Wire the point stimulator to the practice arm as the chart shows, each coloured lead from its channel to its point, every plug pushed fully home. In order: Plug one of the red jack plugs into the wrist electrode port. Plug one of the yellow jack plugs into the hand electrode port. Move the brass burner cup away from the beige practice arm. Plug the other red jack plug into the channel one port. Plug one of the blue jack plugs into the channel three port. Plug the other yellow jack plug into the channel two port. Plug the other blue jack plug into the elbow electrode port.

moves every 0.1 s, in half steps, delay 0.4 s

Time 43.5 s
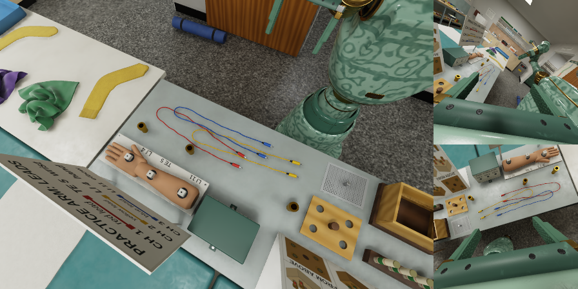C568 R538586352475590465417500556110e514571422 L645588274409507540534456583110e736615303

hold
R502494502e510478520 L502492502
R501480504e527438548 L501478504e502476502
R501466504e539410559 L501464504e501458506
R503462505e540406553 L502462502e499454506
R502472500e537420540 L500474500e497466505
R499490496e531446529 L498492498e500486502
Re520476514
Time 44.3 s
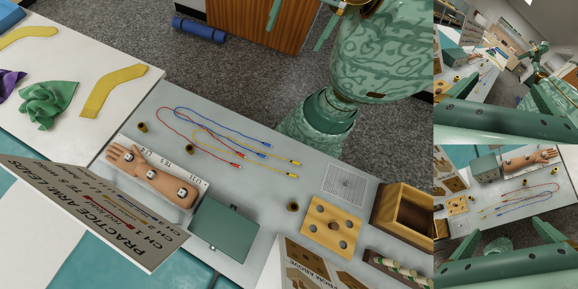C568 R538583352475590465417499557110e516565427 L645585274409507540534456583110e737613303

hold
hold
hold
B501499500
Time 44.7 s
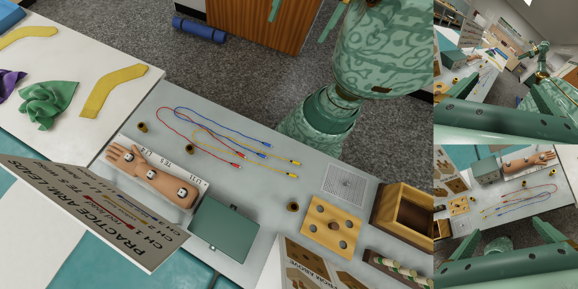C568 R538578352475590465418499557110e524548435 L645581274409507540534456583110e736605304

B504491500
R500500500 B510479501
B516467501
B521457501
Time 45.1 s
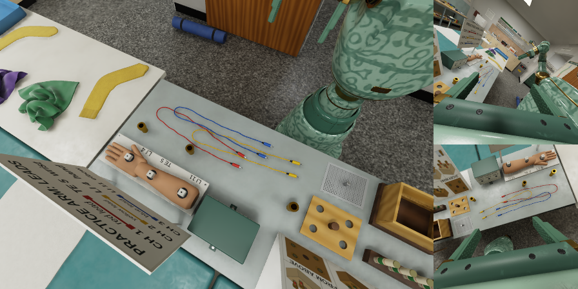C568 R538578352475590464418500557110e525547436 L645581274409507540534456583110e736606304

B523452501
L500500500 B524451501
B522456501
B517464501
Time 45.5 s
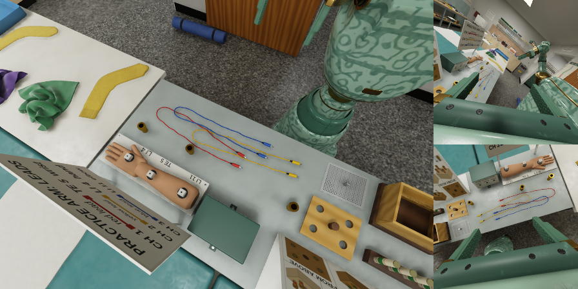C568 R527578349475590464417500556110e516547434 L634581271409507540533456584110e728606302

B511476501
R505496503500500500500
hold
hold
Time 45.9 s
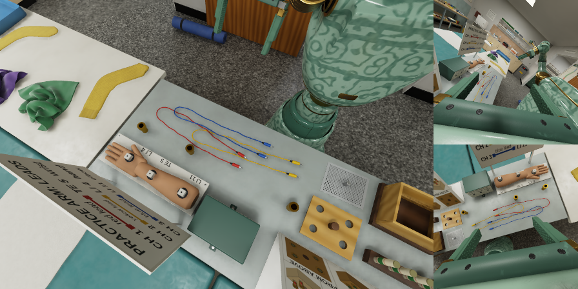C568 R505579344476590464417500556110e494547429 L612581266409507540533456584110e706606298

hold
R496502501
hold
hold
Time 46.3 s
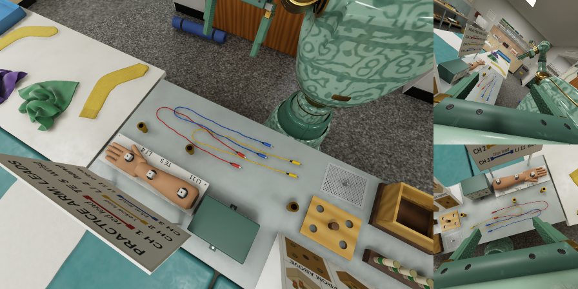C568 R502578343476590464417500556110e487547427 L609581266408507540533456584110e700606296

hold
hold
hold
R502500500
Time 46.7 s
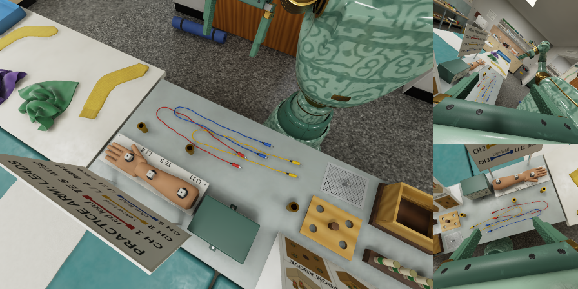C568 R501578343476590464417500556110e487548427 L608581266408507540533456584110e700606296

R507502497500496498500
R514508493501488494500e495504493
R523516486504482489500e492502488
R534522482505476485500e489504484
